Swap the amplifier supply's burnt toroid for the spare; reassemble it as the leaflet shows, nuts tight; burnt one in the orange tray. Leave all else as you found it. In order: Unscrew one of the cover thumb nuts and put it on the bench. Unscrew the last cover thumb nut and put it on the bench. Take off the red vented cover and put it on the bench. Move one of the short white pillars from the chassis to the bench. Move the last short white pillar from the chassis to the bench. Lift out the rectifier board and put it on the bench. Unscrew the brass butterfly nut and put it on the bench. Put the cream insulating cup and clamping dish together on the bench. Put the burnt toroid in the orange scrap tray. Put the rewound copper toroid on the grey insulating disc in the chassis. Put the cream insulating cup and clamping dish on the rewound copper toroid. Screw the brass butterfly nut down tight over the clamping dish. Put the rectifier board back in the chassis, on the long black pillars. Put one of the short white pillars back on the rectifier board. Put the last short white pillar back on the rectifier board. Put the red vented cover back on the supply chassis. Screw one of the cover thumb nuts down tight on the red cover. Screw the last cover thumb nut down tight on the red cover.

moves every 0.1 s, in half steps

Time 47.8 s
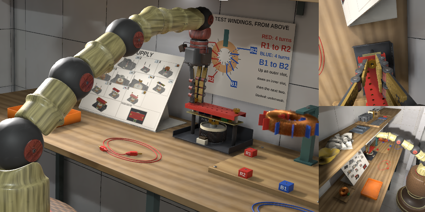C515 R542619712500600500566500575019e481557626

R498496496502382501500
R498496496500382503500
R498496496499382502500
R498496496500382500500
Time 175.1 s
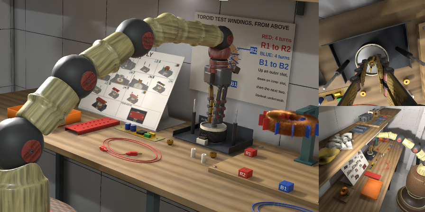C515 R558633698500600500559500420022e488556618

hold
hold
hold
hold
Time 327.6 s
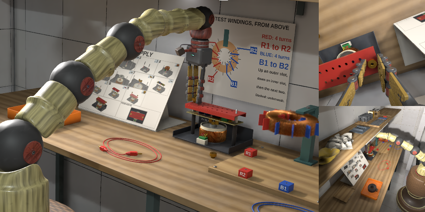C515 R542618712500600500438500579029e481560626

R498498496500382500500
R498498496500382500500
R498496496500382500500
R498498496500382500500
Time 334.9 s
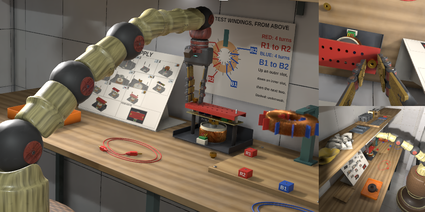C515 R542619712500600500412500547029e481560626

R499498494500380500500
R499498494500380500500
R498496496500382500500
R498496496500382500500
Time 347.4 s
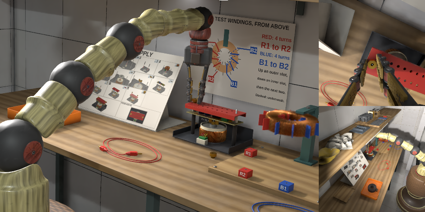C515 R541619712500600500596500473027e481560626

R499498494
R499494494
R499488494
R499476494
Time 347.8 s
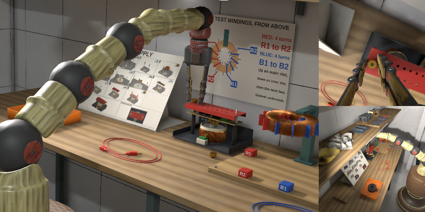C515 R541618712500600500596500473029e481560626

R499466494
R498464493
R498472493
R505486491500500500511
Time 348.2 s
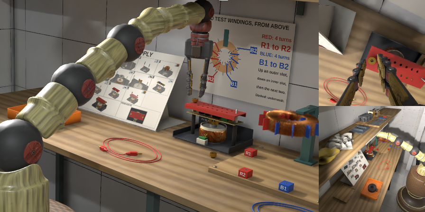C515 R542612712500600500596500473029e482562627

R517498485499498502500
R533508475500482500500
R545514467502456501500
R552512460502428501500
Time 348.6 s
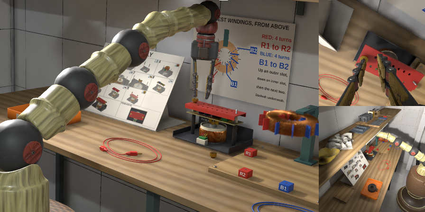C515 R547613710500600500598500482029e486565626

R556518455500406500500
R555522454500394500500
R550512450500390500500
R547500445500390500500
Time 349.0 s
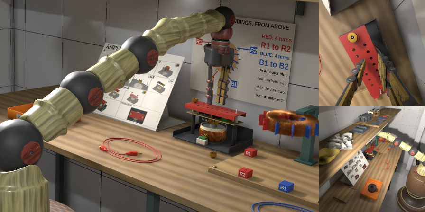C515 R558617703499600500589500546032e492569623

R542492441500390500500
R536484436502390501500
R525480433502390501500
R516484428501390498500
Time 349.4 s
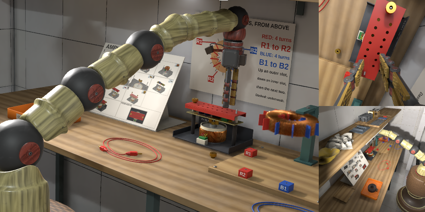C515 R568615690499600500521500598040e495562616

R505490427501390498500
R496504428500392500500
R485518432500394500500
R477528436498410499500
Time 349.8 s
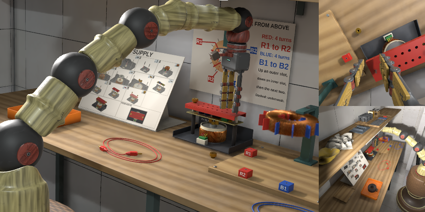C515 R568616676499600500448499585040e490546604

R469522437498440499500
R465528444500470500500
R471550453500488500500
R473566463
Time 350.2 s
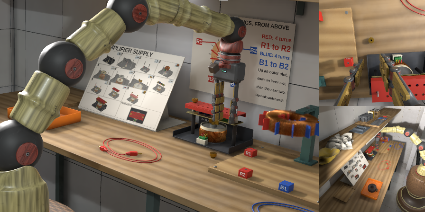C515 R563622665500600501426500567040e483536596

R477566471
R477558474
R476556473
R477550474
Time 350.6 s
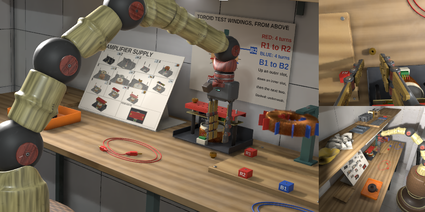C515 R558638659500600500425500566040e481535594

R481540479
R486524486
R493508492
R497498497
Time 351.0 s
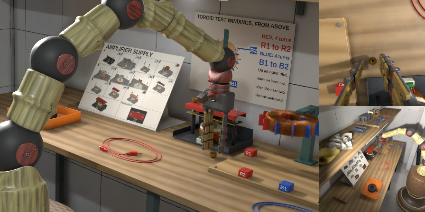C515 R555644656500600500425500566040e480534593

hold
hold
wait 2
R499496502
hold
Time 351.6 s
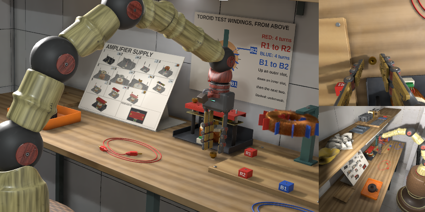C515 R555644656500600500425500566040e480535593

hold
hold
R498510499
R498522499500500500470
R498528499
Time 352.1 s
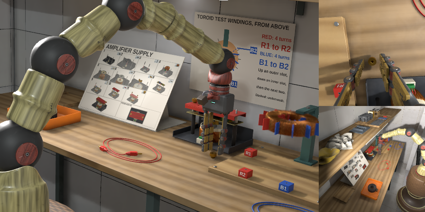C515 R555646656500600500425500566040e481536594

R498520499
R497510497
hold
hold
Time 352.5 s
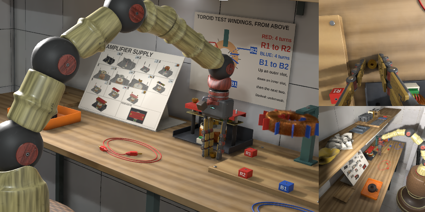C515 R555650656500600500425500566029e482537594

hold
hold
hold
R501480498
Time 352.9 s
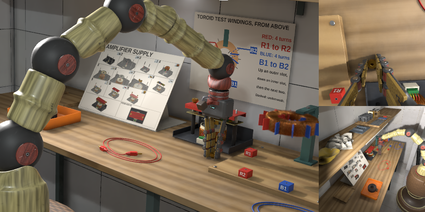C515 R555650656500600500425500566019e482537594

R505462497500492500500
R523434490500470500500
R544422484500446500500
R569418481502420501500
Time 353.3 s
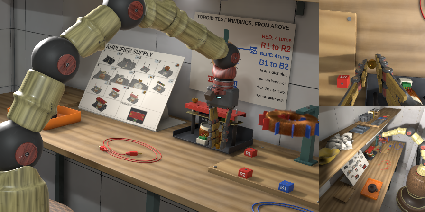C515 R560639655500600500414500550019e482535592

R586426482500400503500
R596440489500388500500
R595450499501386498500
R583454518501392498500
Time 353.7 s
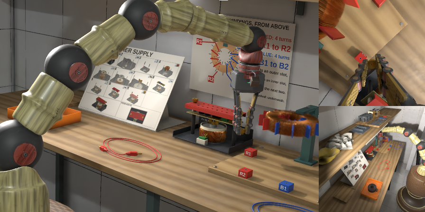C515 R578626653499600500402499478019e493542593

R568450537501400498500
R535450559500398497500
R498450576500392497500
R462456582501388498500
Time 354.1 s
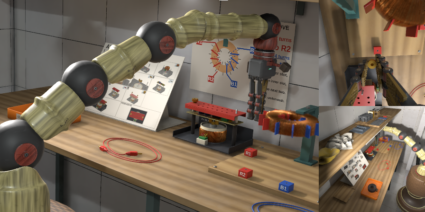C515 R587616664499600500442499418019e502557602

R440464578501386498500
R432480566502392501500
R432490556502402501500
R448500540502426501500
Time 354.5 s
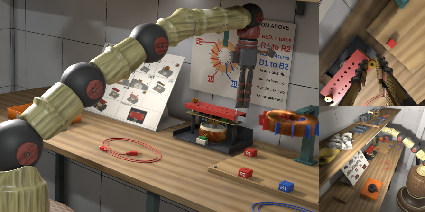C515 R576612678500600500514500401019e497557609

R466498524500454500500
R483498509500476500500
R490498502502488501500
hold
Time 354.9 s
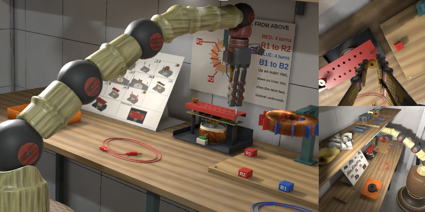C515 R571612682500600500537500407019e494556610

hold
hold
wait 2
R497498495
hold
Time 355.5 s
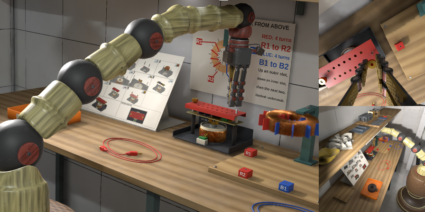C515 R571612682499600500537500407019e494555610

hold
hold
R509498502
R519500508498500499500
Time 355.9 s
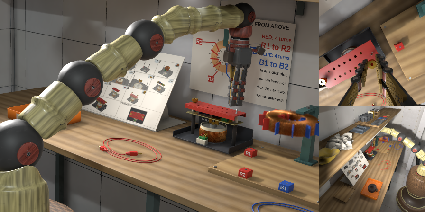C515 R572612682500600500537500407019e495556611

R521508506
R513516503
R503516497
R497516495
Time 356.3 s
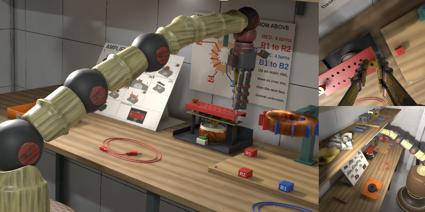C515 R575615684500600499537500407019e499565614

R494516495501498498500
R495518496
R497512497
hold
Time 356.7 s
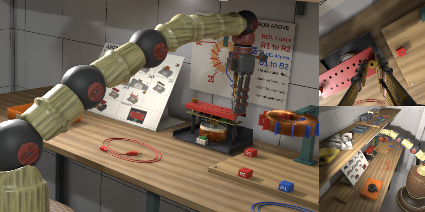C515 R575618683500600500538500407019e498562613

hold
R497504497500548500500
R497504497500594500500
R497504497500618500500
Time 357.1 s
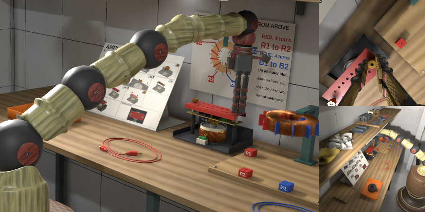C515 R575618683500600500498500400019e498563613

R497504497500618500500
R497504497500620500500
R497504497501620498500
R497504497500620497500
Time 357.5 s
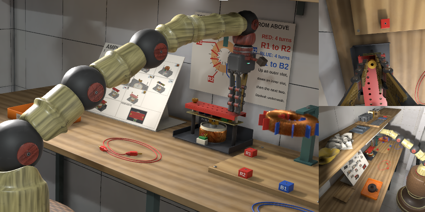C515 R575618683500600500424500435019e498563613

R497504497500620500500
R497504497500620500500
R497504497500620500500
R497504497500620500500
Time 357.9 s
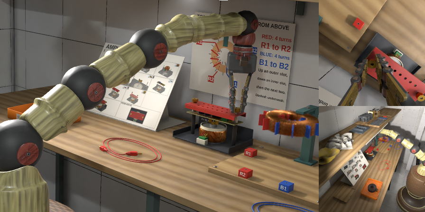C515 R575618683500600500401500513019e498562613

R497504497500620500500
R497502497501620498500
R497502497501620498500
R497502497501620498500
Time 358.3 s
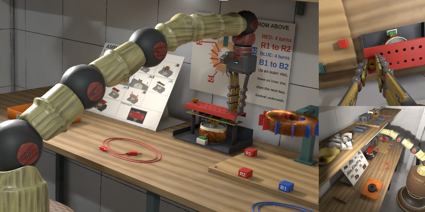C515 R575618683500600500443500582019e498562612

R497502497500618500500
R497502497500618500500
R497502497500620500500
R497502497500620500500
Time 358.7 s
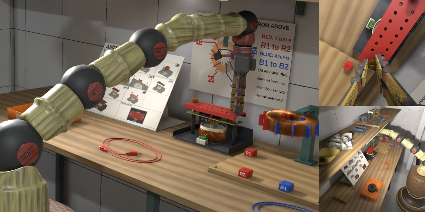C515 R575618683500600500513500599019e498562612

R497502497498620499500
R497502497498620499500
R497502497500620497500
R497502497501618498500
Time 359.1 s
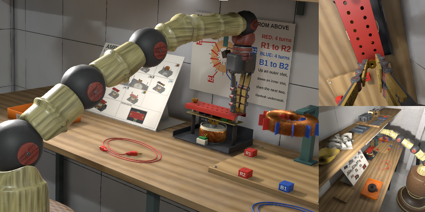C515 R575618683500600500588500548019e498562612

R497502497500618500500
R497502497500620500500
R497502497500616500510
R497502497500588500500
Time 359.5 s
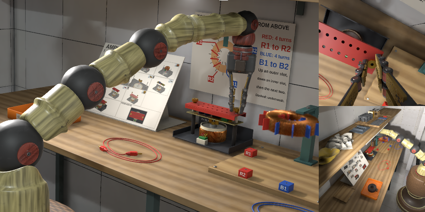C515 R575618683500600500595500469019e498562613

R497502497500556500500
R497502497498528499500
hold
hold
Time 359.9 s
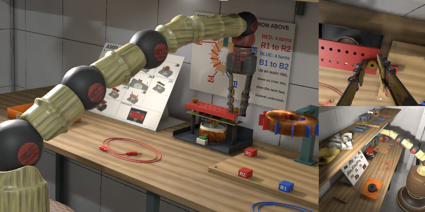C515 R575619684500600499588500453029e498563613

hold
hold
hold
hold
R497498495502454501500
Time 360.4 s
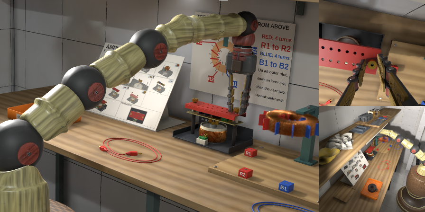C515 R575619684500600499588500453029e498562613

R497496495502408501500
R497496495500384500500
R495496496500382500500
R495498496500382500500
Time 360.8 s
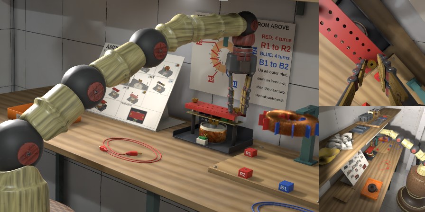C515 R575619683500600500597500523029e498562613

R498496496502382501500
R498496496500382500500
R498498496500382500500
R495498496500380500500
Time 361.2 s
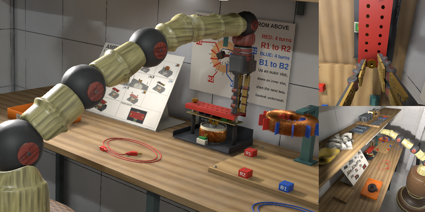C515 R575619683500600500548500588029e497561612

R495496496500380500500
R497496497500382500500
R497496497499382502500
R498498496499382502500
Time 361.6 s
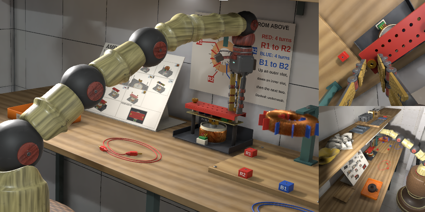C515 R575618683500600500466500594029e498562612

R498498496500382500500
R495498496500382500500
R495496496500382500500
R497496497500382500500
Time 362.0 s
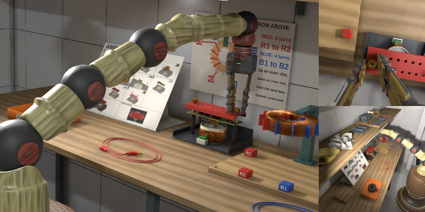C515 R575618683500600500412500548029e498562612

R497498497500382500500
R497498497500382500500
R497496497500382500500
R497496497500382500500
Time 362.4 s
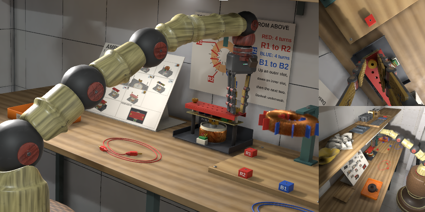C515 R575618683500600500410500457029e498562612

R495496496499382502500
R494498498499382502500
R496498499500382500500
R495498496502382501500
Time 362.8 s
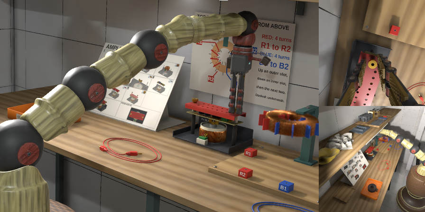C515 R575618684500600500471500404029e498563613

R495496496502386501481
R497498495500412500500
R495498496500444500500
R495496496500474500500
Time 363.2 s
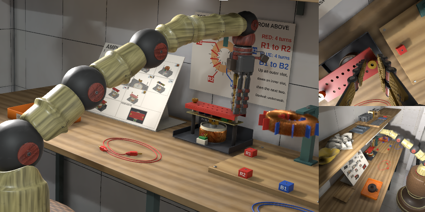C515 R575618684500600500533500406029e498562613

R495496496500490500500
hold
hold
hold
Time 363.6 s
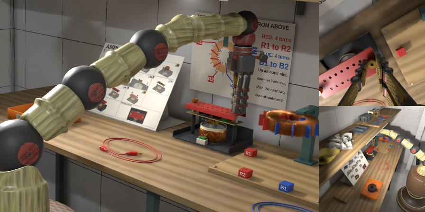C515 R575618683500600500538500407019e498562613

hold
hold
R497498497501546498500
R497498497501594498500
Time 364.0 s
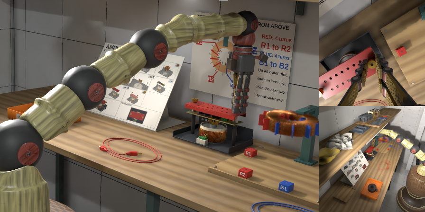C515 R575618683500600500528500404019e498562613

R497498497501618498500
R497498497500618500500
R497498497500618500500
R497498497501618498500
